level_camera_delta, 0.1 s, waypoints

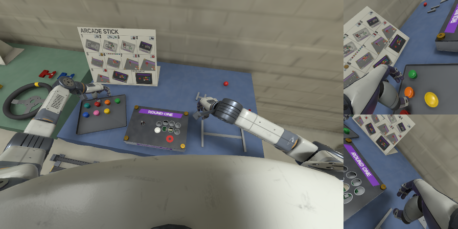R 157 566 309, 0 100 0, -20 0 98, 32, tips 15 23 124, 24 70 125, 6 71 125, -10 40 66, -21 39 59. L -429 654 470, 1 100 0, -63 0 -78, 46, tips 15 -17 125, 24 -77 125, 7 -77 125, -10 -40 66, -21 -39 59. Base. Head -3 62. Camera 729, 0 88 47, 100 0 0

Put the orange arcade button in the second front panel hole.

R500500500500499500499t500500500i500500500m500500499r500500500l500500500 L497508502500500501499t500499500i500500500m500500500r500499499l500500500 B500500500 E499500
